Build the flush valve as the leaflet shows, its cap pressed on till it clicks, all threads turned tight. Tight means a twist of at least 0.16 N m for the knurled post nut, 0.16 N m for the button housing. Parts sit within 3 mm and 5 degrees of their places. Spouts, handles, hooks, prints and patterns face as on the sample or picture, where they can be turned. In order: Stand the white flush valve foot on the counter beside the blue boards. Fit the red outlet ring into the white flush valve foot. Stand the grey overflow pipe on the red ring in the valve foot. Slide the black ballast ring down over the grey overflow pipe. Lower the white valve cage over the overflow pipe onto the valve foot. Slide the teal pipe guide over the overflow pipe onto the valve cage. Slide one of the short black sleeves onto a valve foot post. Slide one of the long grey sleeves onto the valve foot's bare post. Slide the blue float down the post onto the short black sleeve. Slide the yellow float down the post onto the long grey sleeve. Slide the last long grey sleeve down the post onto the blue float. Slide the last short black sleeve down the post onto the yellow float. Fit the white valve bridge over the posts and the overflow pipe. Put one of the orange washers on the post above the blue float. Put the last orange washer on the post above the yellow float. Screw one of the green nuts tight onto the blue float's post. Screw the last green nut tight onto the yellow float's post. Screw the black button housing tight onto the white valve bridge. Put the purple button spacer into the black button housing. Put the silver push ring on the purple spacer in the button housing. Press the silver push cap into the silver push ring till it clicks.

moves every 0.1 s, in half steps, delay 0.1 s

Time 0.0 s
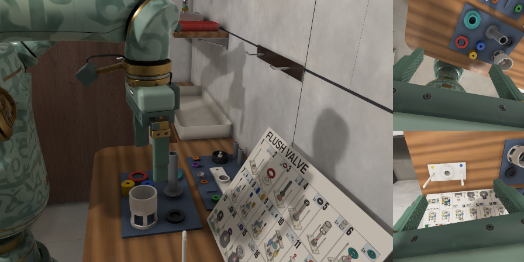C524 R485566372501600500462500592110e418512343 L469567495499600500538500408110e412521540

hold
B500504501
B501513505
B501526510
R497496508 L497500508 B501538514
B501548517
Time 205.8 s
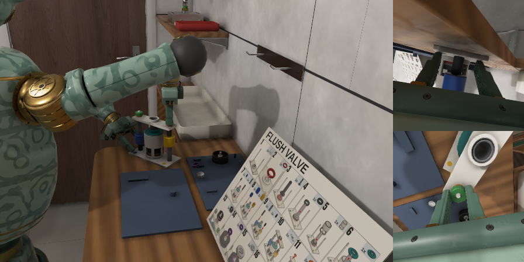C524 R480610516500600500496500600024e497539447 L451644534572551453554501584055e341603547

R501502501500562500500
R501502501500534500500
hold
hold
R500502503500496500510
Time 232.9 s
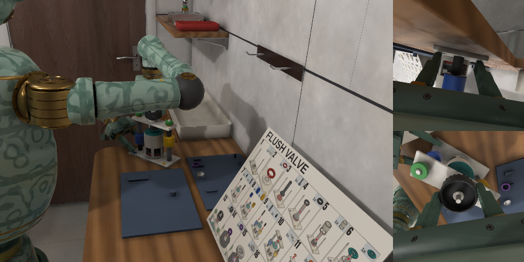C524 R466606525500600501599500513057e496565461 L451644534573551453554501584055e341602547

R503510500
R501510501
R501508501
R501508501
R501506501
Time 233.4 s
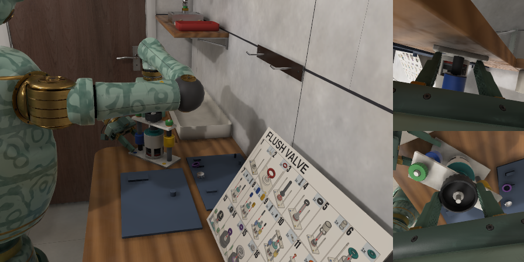C524 R466608525500600501599500513057e496566460 L450644534573550453554501584055e341602547

hold
hold
R501504501500524500500
R501504501500550500500
R501504501500576500500
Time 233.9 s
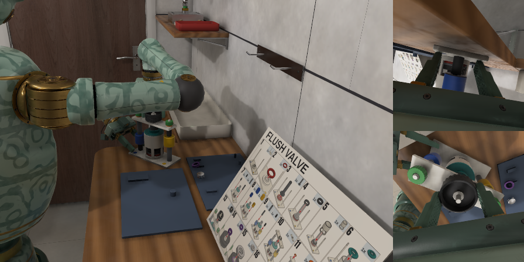C524 R466608525500600501600500501057e496566460 L451644534573551453554501584055e341602547

R501504501500594500500
R501504501500602500500
R501504501500604500500
R501504501500604500500
R501504501500604500500
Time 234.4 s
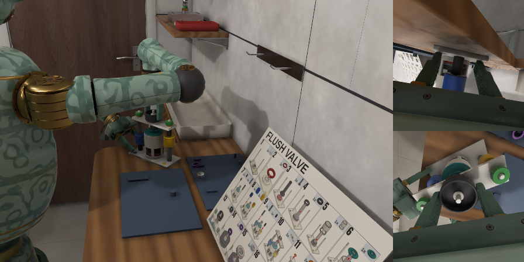C524 R466608525500600501556501417057e496558459 L451644534573551453554501584055e341602547

R501504501500604500500
R501504501500604500500
R501504501500604500500
R501504501500604500500
R501504501500602500500
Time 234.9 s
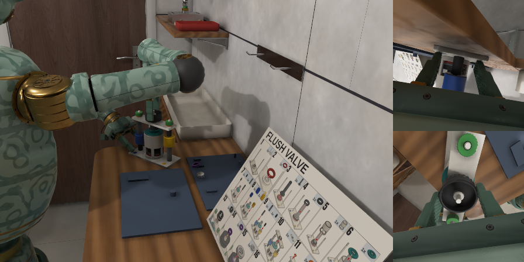C524 R466608525500600501462500407057e496551459 L451644534573551453554501584055e341602547

R501504501500602500500
R501504501500604500500
R501504501500604500500
R501504501500602500500e490466501
R501504501500602500500
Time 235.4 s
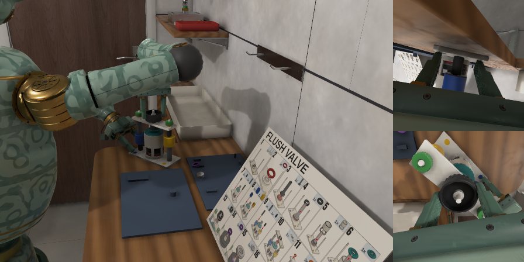C524 R465608525499600501405500470057e495546459 L451644534573551453554501584055e341602547

R501504501500602500500
R501504501500602500500
R501504501500604500500
R501504501500604500500
R501504501500602500500e491484503
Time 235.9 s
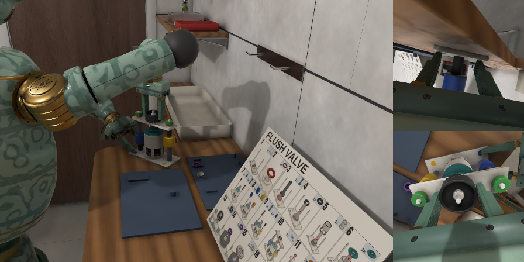C524 R465608525499600501421499562057e492537459 L451644534573551453554501584055e341602547

R501504501500602500500e496492501
R501504501500602500500e499498501
R501504501500600500500
R501504501500584500500
R501504501500562500500
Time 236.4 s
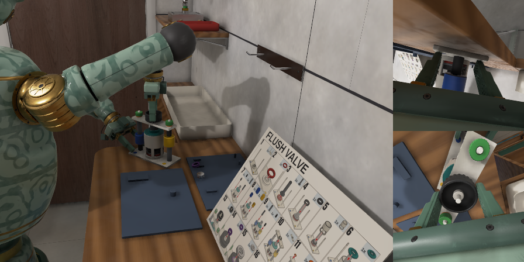C524 R465608525499600501510499599057e489532460 L450644534572551453554501584055e341602547

R501504501500534500500
hold
hold
R501500501500500500500
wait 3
R501502501500496500510
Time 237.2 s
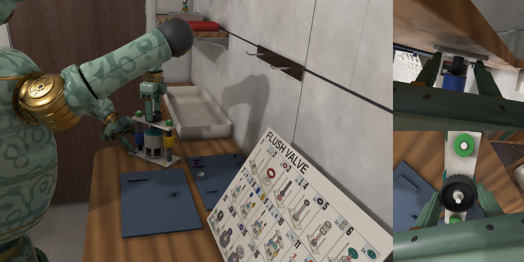C524 R465608525499600501526499597057e489531460 L451644534573551453554501584055e341602547

R501504501500490500508
R501504501500472500500
R501502501500450500500
R503500500500426500500
R503500500500408500500
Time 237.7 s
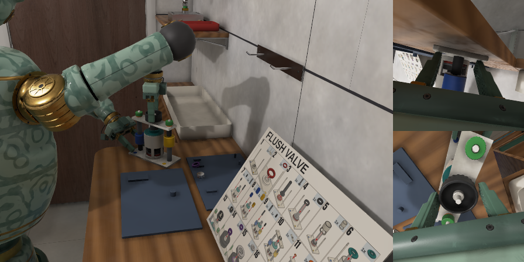C524 R465609525499600501497499600065e490533460 L451644534573551453554501584055e341602547

R501502501500402500500
R501502501500400500500
R501502501499400499500
R501502501499400499500
R501500501499400501500
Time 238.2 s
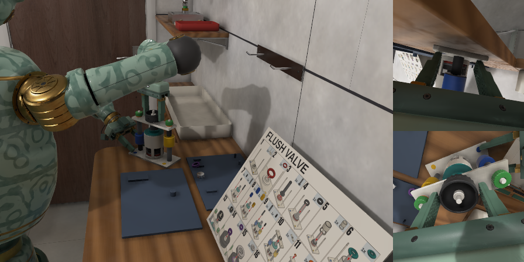C524 R466609525500600501418500557065e493541459 L451644534573551453554501584055e341602547

R501500501499398501500
R501502501500398500500
R501502501500400500500
R501502501500400500500
R501502501500400500500
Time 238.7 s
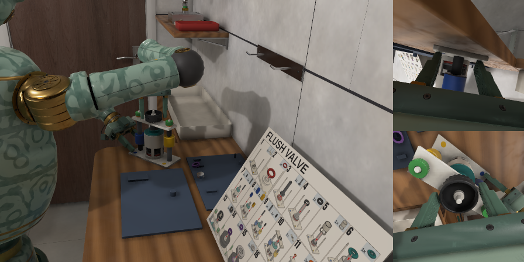C524 R466609525499600501410500457065e496550459 L451644534573551453554501584055e341602547

R501502501500400500500
R501500501500398500500
R501500501500398500500
R501502501500400500500
R501502501500400500500
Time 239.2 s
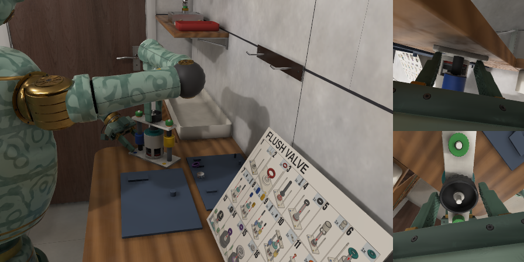C524 R466609525499600501474500404065e496556459 L451644534573551453554501584055e341602547

R501502501500400500500
R501502501500400500500
R501502501500400500500
R501500501500400500500
R501500501500398500500
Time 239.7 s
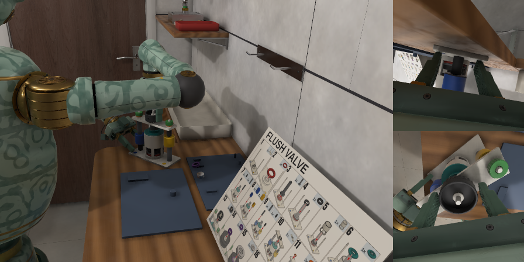C524 R466609525499600500570501429065e496564460 L451644534573551453554501584055e341602547

R501502501500398500500
R500502503500402500500
R500502503500420500500
R500502500500440500483
R501500499500464500500
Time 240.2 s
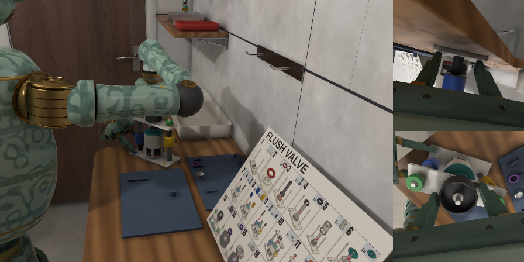C524 R466609525500600501600500497064e496570461 L451644534573550453554501584055e341602547

R503500500 L497520500
R503500500500520500500
R503500500500548500500
R503500500500574500500
R501500501500594500500
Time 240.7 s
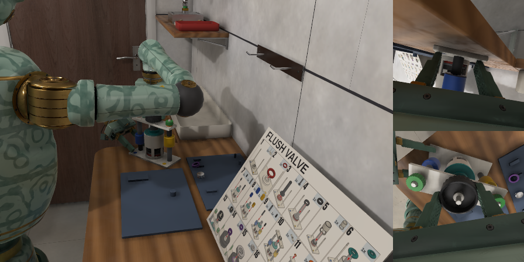C524 R466609525500600501597501476056e496568461 L450644534572551453554501584055e341602547

R501502501500602500500
R501502501500602500500
R501502501500602500500
R501502501500602500500
R501502501500602500500
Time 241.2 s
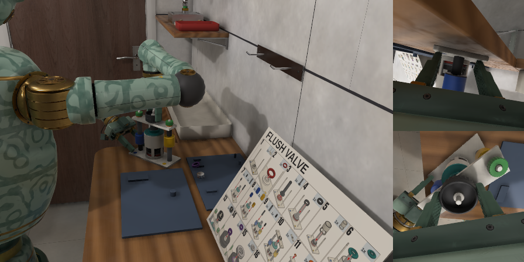C524 R466609525500600501536501407056e497561460 L450644534572551453554501584055e341602547

R501502501500602500500
R501502501500602500500
R500502503500602500500
R500502503500602500500
R500502503500602500500
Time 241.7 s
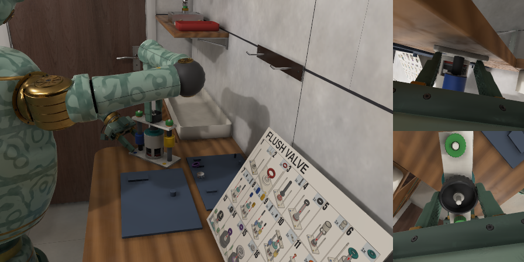C524 R466609525500600500451500413056e496555459 L450644534572551453554501584055e341602547

R500502503500602500500
R500502503500602500500
R501502504500602500500
R501502504500602500500
R501502504500602500500
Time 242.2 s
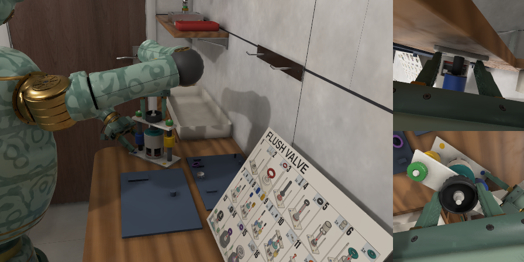C524 R466609525499600500400499500056e495547459 L450644534572551453554501584055e341602547

R503502503500602500500
R503502503500602500500
R503502503500602500500
R503502503500602500500
R503502503500600500500
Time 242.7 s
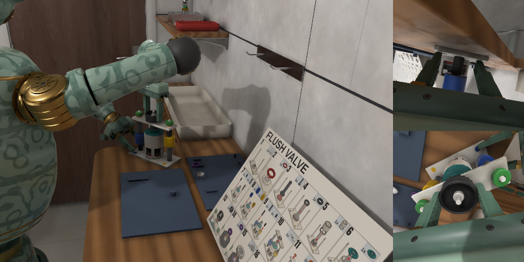C524 R465609525499600500443499582056e493540459 L450644534572551453554501584055e341602547

R503502503500600500500e484464504
R503502503500600500500
R504500502500584500500
R504500502500560500500 L499522501
R504500502500532500500
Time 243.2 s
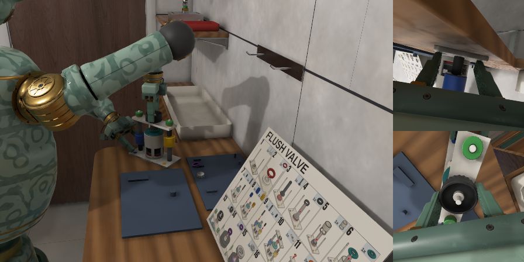C524 R465609525499600501516500599056e490533460 L450644534572551453554501584055e341602547

R504500502500512500500
hold
hold
R501502501500500500500
hold
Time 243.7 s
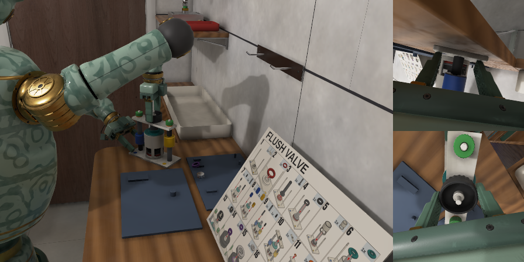C524 R465609525499600501527500596056e489532460 L450644534572551453554501584055e341602547

hold
hold
R503500500500494500510
R504500502500488500509
R504500502500470500500
R503500500500448500500
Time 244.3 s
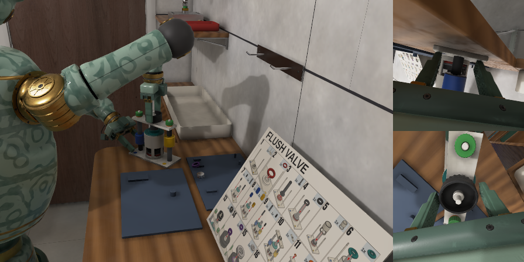C524 R465609525499600501523500597065e489532460 L450644534573550453554501584055e341602547

R501502501500422500500
R501502501500404500500
R501500501500396500500
R501500501500394500500
R501502501500394500500
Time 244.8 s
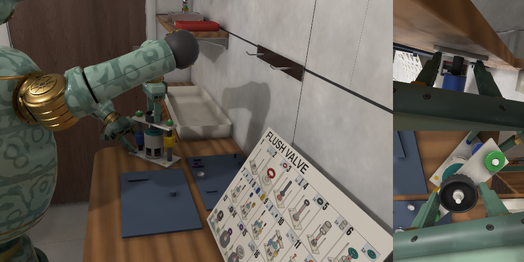C524 R466609525499600501450499587065e492539459 L451644534573550453554501584055e341602547

R501502501500394500500
R501502501499392499500
R501500501499394499500
R501500501500394500500
R501502501500394500500
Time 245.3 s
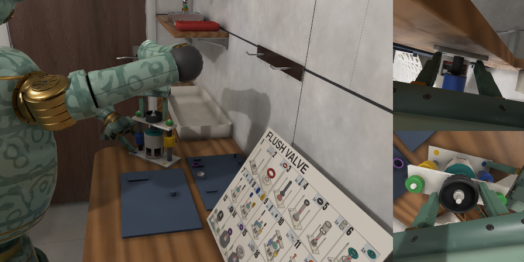C524 R466609525500600500400500504065e495547459 L450644534573551453554501584055e341602547

R501502501500394500500
R501500501500394500500
R500502500500394500500
R500502500500394500500
R501502501500394500500
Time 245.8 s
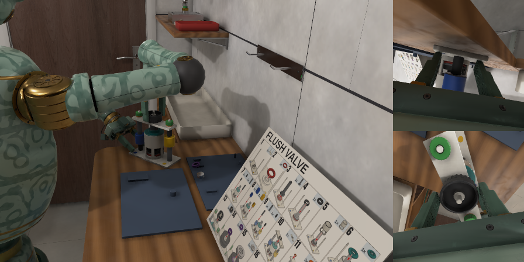C524 R466609525500600501452501412065e496556459 L450644534573551453554501584055e341602547

R501500501499394499500
R501500501499392499500
R501502501499392501500
R501502501499394501500
R501502501500394500500
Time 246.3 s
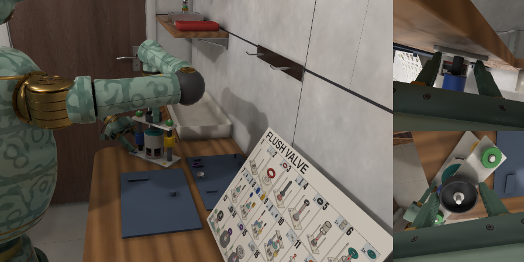C524 R466609525500600500540500408065e497562460 L450644534573550453554501584055e341602547

R501502501500394500500
R501500501500398500500
R501500501500414500500
R501502501500436500483
R501502501500462500500
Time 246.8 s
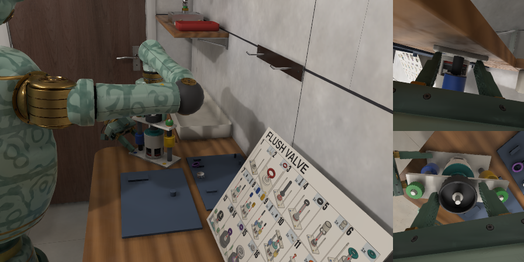C524 R466609525500600500599500484065e496569461 L450644534573551453554501584055e341602547

R500500500500488500500
R501500501500520500500
R501500501500550500500
R501500501500578500500
R501500501500598500500
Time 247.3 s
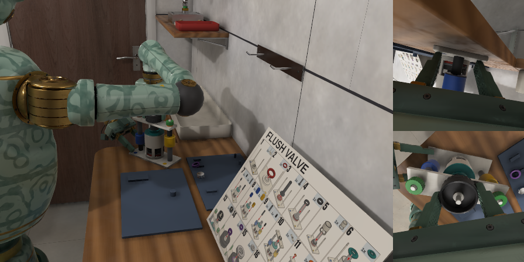C524 R466609525500600500597500478057e496568461 L451644534573551453554501584055e341602547

R501500501500606500500
R501500501500608500500
R501500501500608500500
R501500501500608500500
R501500501500608500500
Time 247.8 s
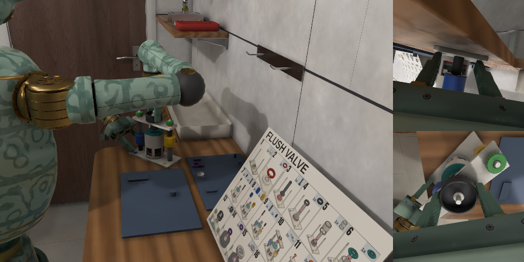C524 R466609525499600500536500407057e497561460 L451644534573551453554501584055e341602547

R501500501500608500500
R501500501500608500500
R501500501500606500500
R501500501500606500500
R500500503500608500500
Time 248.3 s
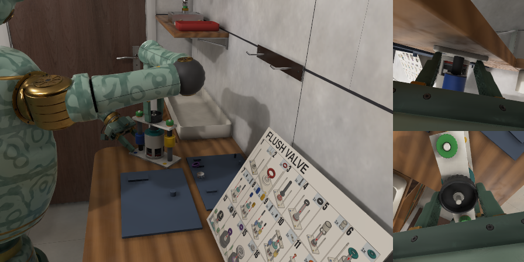C524 R466609525499600500432500427057e496552459 L450644534573551453554501584055e341602547

R500500503500608500500
R501500501500608500500
R501500501500608500500
R501500501500608500500
R501500501500608500500
